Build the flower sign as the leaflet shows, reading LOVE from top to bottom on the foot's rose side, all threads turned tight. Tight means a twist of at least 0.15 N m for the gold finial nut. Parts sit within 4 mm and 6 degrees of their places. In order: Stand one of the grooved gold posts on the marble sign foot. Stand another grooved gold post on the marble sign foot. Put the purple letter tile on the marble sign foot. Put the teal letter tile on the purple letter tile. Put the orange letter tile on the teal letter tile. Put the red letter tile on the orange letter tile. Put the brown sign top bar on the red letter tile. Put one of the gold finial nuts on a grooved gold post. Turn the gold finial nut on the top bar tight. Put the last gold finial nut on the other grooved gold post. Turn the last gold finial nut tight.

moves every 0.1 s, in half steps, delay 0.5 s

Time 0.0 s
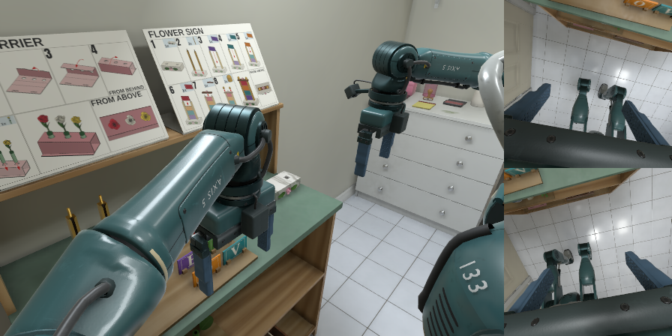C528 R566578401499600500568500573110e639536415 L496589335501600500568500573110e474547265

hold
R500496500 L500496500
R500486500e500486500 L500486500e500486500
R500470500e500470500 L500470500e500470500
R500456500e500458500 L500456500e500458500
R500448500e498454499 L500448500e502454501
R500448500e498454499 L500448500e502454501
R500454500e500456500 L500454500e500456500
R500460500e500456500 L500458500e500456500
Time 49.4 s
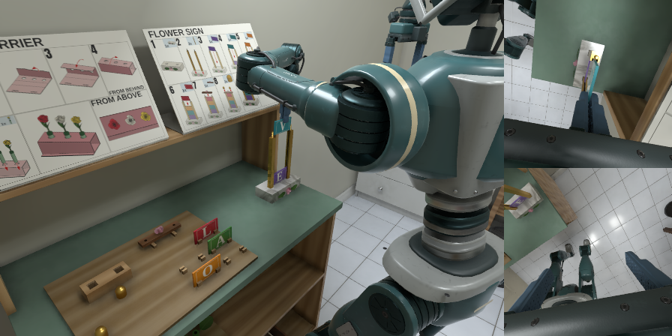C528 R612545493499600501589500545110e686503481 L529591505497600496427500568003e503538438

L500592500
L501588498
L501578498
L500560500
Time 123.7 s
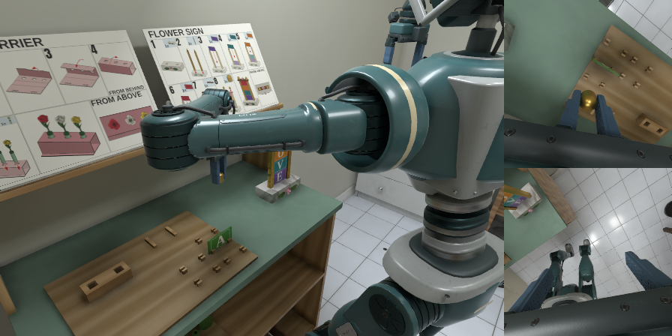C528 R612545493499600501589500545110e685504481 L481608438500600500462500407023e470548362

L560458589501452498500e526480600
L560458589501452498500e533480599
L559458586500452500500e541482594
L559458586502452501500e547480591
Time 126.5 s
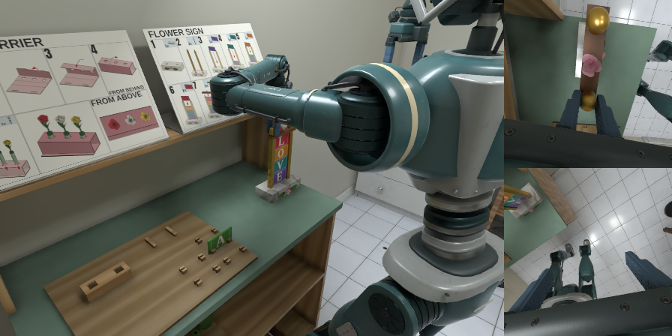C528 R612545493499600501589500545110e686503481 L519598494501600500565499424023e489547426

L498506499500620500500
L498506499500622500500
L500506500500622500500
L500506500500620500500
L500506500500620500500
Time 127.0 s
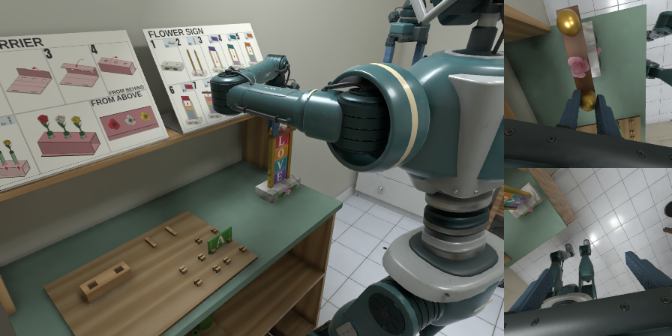C528 R612545493499600501589500545110e686503481 L519598494501600500528499404023e489547426

L500506500500620500500
L500506500500620500500
L498506499500622500500
L498506499500622500500
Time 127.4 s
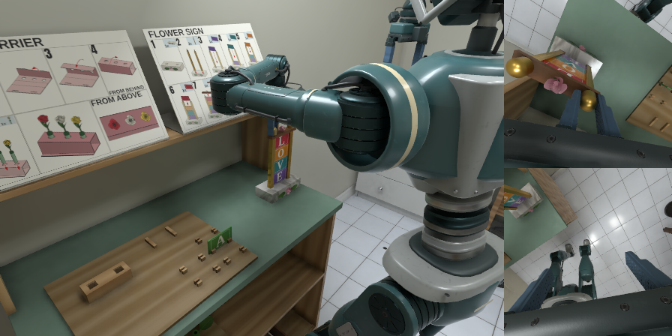C528 R612545493499600501589500545110e686503481 L519598494501600500446500416023e489546426

L498506499500620500500
L500506500498620499500
L500506500498620499500
L498506499500620500500
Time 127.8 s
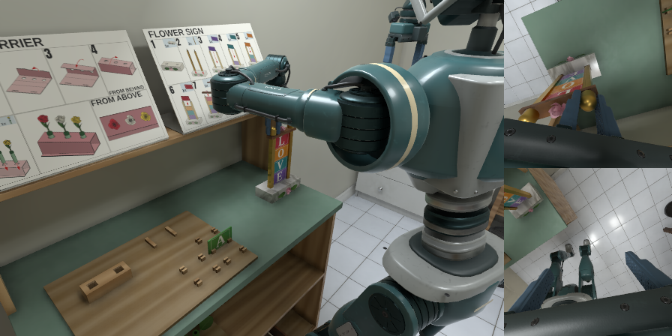C528 R612545493499600501589500545110e686503481 L519598494500600500401500486023e489546426

L499506497500620500500
L498506499498620499500
L498506499498620499500
L498504499498620499500
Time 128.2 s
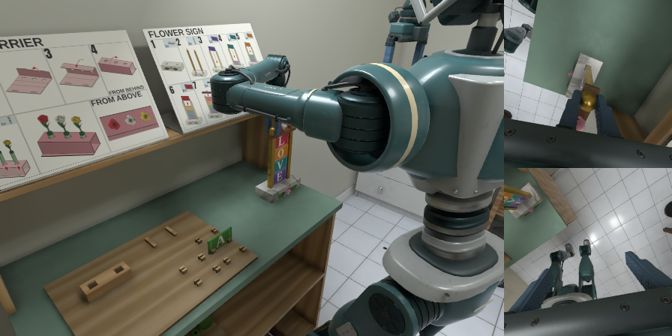C528 R612545493499600501589500545110e686503481 L519598495500600500425500566023e489546426

L501504498500620500500
L501504498500620500500
L500504500497622501500
L498504499497620501500
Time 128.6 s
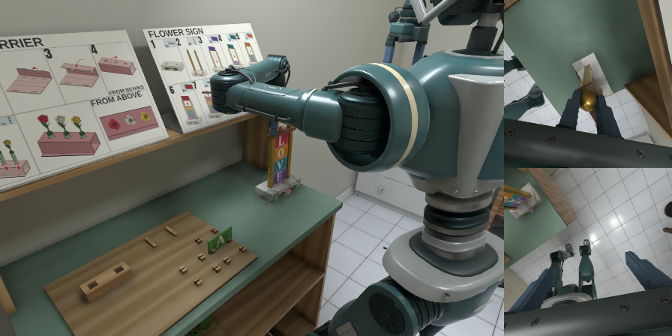C528 R612545493499600501589500545110e686503481 L519598495500600500500500600023e489546426

L498504499500620500500
L499504497500614500500
L501504498499574502500
L500504500499530502500
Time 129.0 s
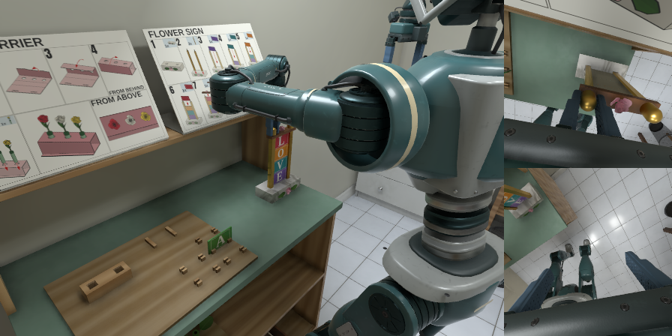C528 R612545493499600501589500545110e686503481 L519598494501600500575499566023e488546426

hold
hold
hold
L500504500499500502514
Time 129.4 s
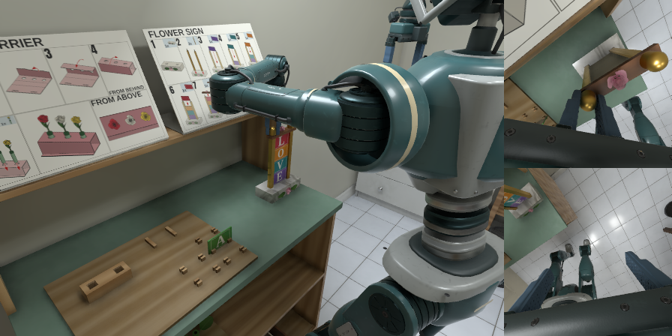C528 R612545493499600501589500545110e686503481 L519598494501600500600499492023e488546426

hold
hold
L500500500500500500500
L501500498500492500500
L500500500500450500500
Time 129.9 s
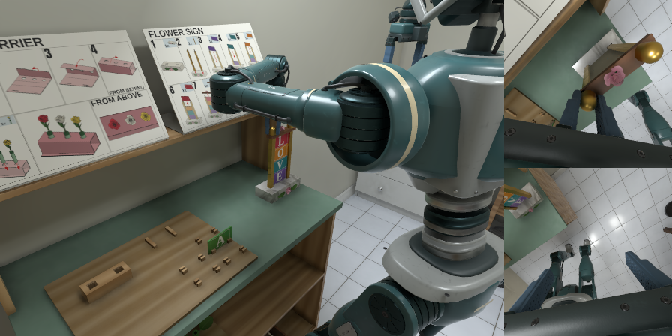C528 R612545493499600501589500545110e686503481 L519598494501600500599499486023e489546426

L500500500500406500500
L500500500500380500500
L500500500500376500500
L500500500500376500500
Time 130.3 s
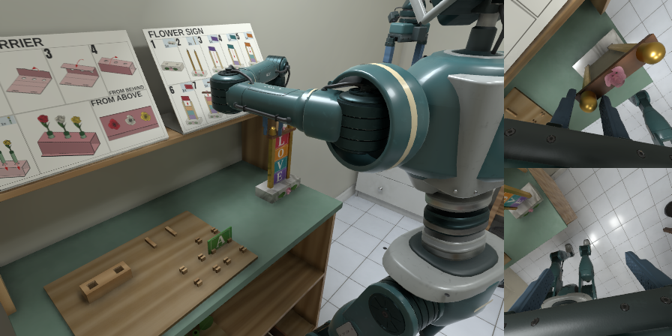C528 R612545493499600501589500545110e686503481 L519599494500600500599500486037e489546426

L500500500500376500500
L500500500500374500500e498496496
L500500500502374501500
L500498500502376501500
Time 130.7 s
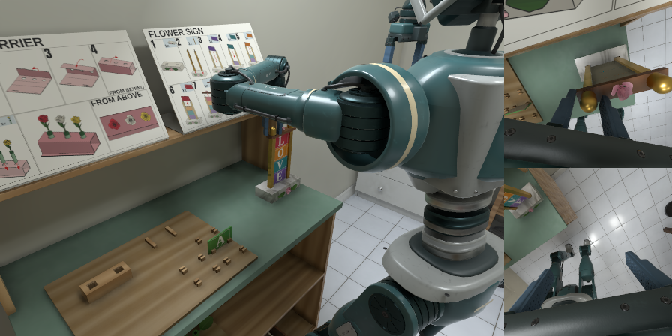C528 R612545493499600501589500545110e686503481 L519599494500600500591500541037e489546426

L500498500500374500500
L500500500501376498500
L500502500500376500500
L500500500500376500500
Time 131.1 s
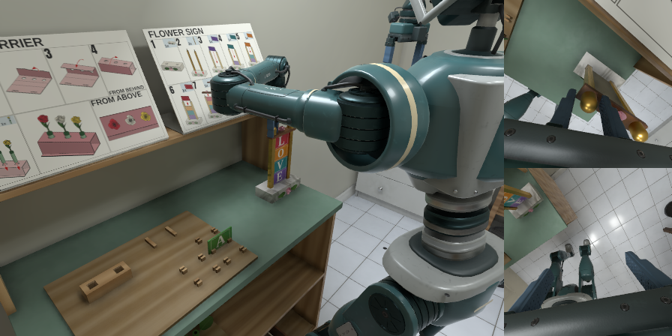C528 R612545493499600501589500545110e686504481 L519599494501600499525501597037e489546426

L500500500500376500500
L500500500500374500500
L500500500500374500500e501494503
L500500500500374500500
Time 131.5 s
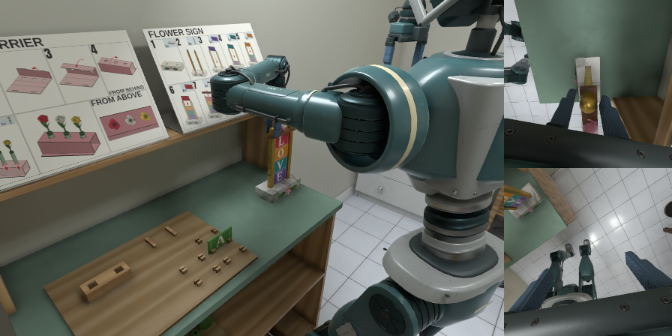C528 R612545493499600501589500545110e685504481 L519598494500600499449501586037e489546426

L500498500500376500500
L500500500500376500500
L500500500500374500500
L500500500500374500500
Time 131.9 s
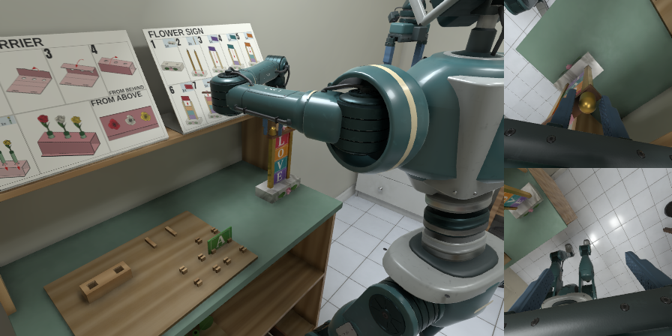C528 R612545493499600501589500545110e685504481 L519599494501600499400501503037e489547426

L500500500500384500463
L500500500500426500500
L500500500500472500500
hold
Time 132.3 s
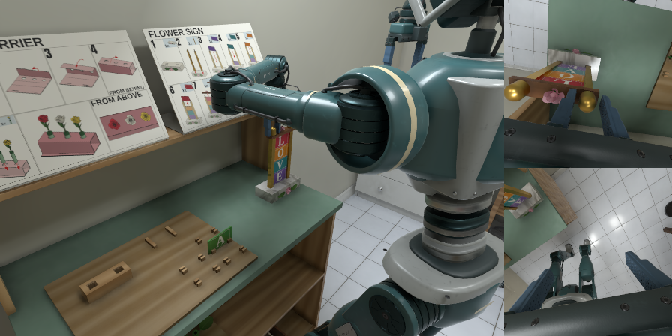C528 R612545493499600501589500545110e685504481 L519598494501600500435500424037e489546426

L500500500500508500500
L500500500500550500500
L500500500500596500500
L500500500500620500500
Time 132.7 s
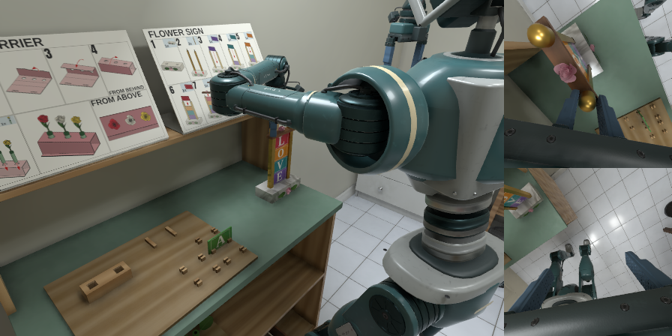C528 R612545493499600501589500545110e685504481 L519598494501600500503500400028e489547426

L501500498500624500500
L501500498500624500500
L498500499500626500500
L498500499500626500500
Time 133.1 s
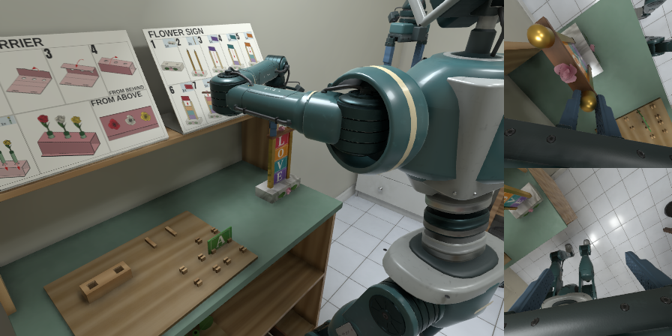C528 R612545493499600501589500545110e685504481 L519598494501600500495500400023e489547426

L500500500500626500500
L500500500500626500500
L500500500500626500500
L500500500500626500500
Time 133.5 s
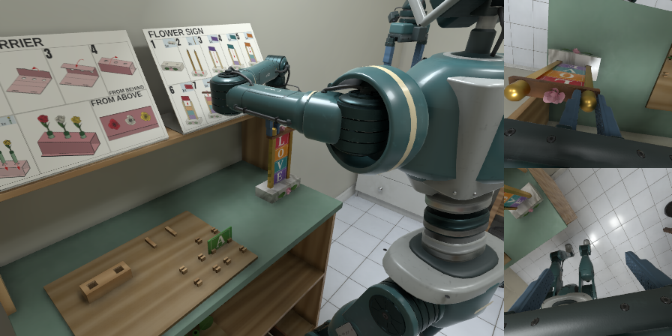C528 R612545493499600501589500545110e685504481 L519598494501600500420500439023e489547426

L500500500500626500500
L498500499500626500500
L498500499500626500500
L500500500500624500500
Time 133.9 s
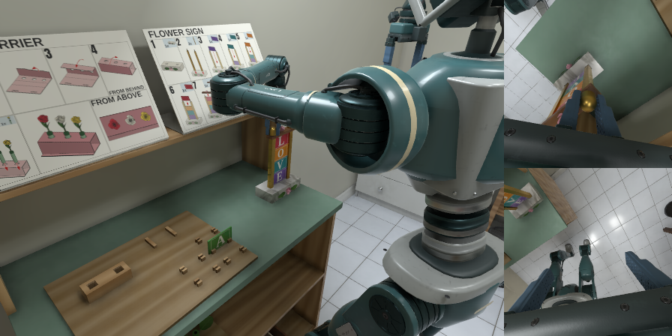C528 R612545493499600501589500545110e685504481 L519598494501600500403501525023e489547426

L500500500500626500500
L500500500500624500500
L500500500500624500500
L501500498500626500500
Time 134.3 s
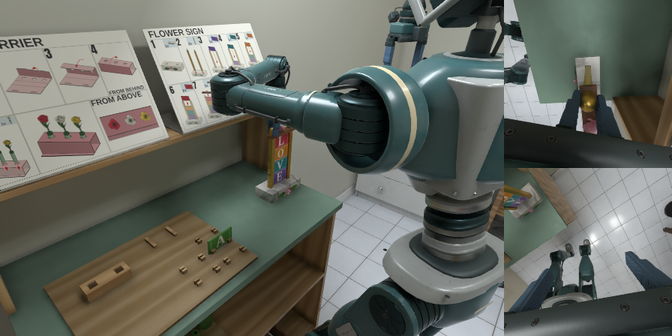C528 R612545493499600501589500545110e685504481 L519598494500600500460500591023e489547426

L501500498500626500500
L500500500498624499500
L500500500498618499500
L500500500500574500500
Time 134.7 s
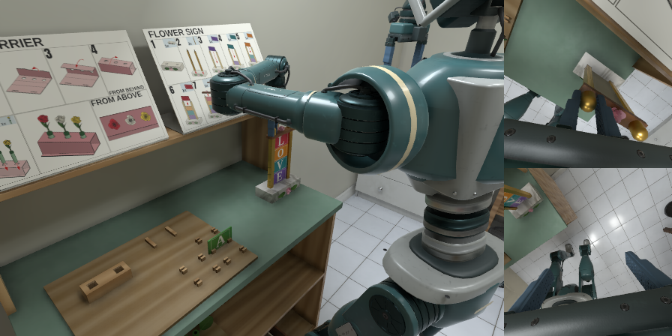C528 R612545493499600501589500545110e685504481 L519598494500600500546500589023e489546426

L501500498500530500500
hold
hold
L500500500500500500514
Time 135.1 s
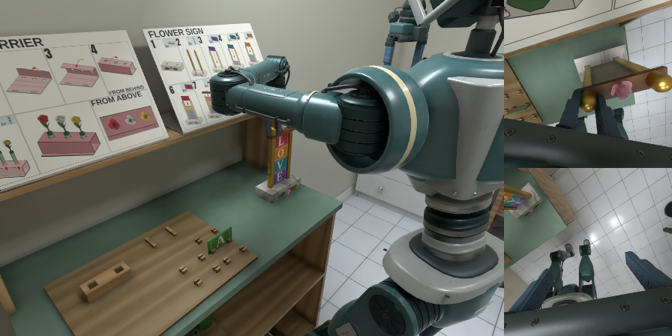C528 R612545493499600501589500545110e685504481 L519599494501600500598499519023e489546426

hold
hold
hold
L500500500500492500500
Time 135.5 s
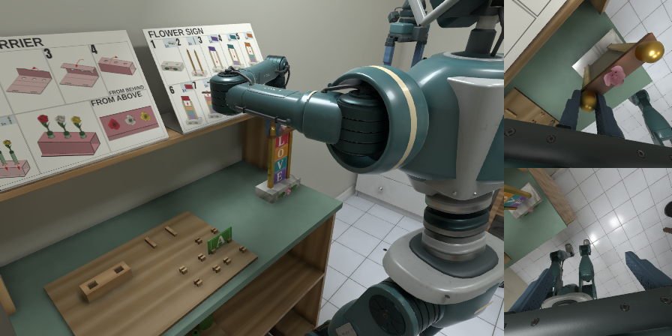C528 R612545493499600501589500545110e685504481 L519599494500600500599500486023e489546426

L500500500500450500500
L500500500500404500500e500494500
L500500500500380500500
L500500500500376500500
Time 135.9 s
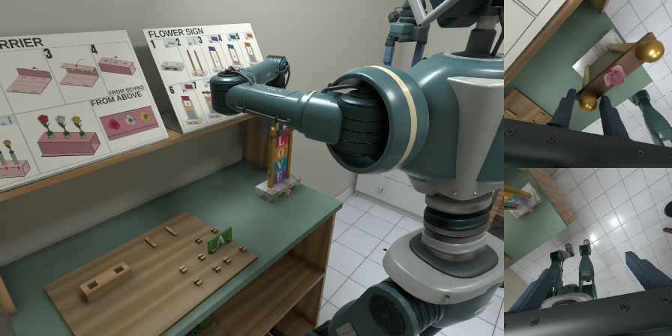C528 R612545493499600501589500545110e685504481 L519599494500600500599500486037e489546426

L500502500500374500500
L500500500500374500500
L500500500501376498500
L500500500501376498500
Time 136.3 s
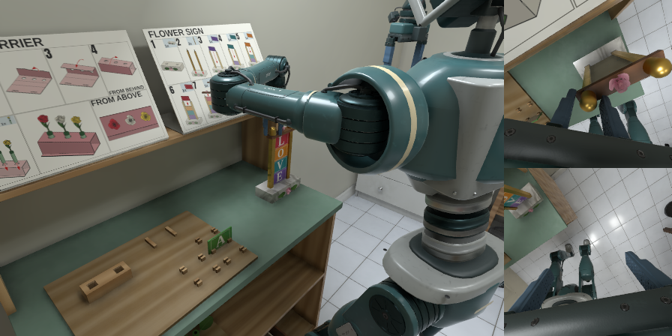C528 R612545493499600501589500545110e685504481 L519599494500600500598500520037e489546426

L500500500500374500500
L500498500500374500500
L500500500500376500500
L498500499500374500500e498492499
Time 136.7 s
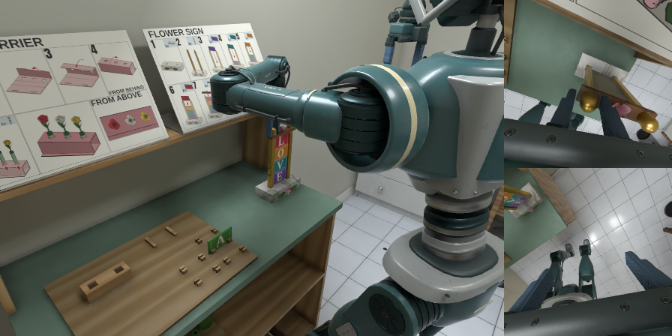C528 R612545493499600501589500545110e685504481 L519599494500600499546500589037e489546426

L500500500500374500500
L500498500500374500500
L500500500500374500500
L500500500500376500500
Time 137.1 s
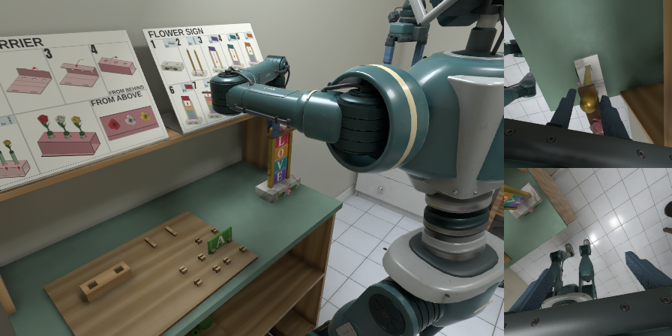C528 R612545493499600501589500545110e685504481 L519598494501600500459501591037e489547426

L500500500500376500500
L500500500500376500500
L500500500500374500500
L500500500500374500500
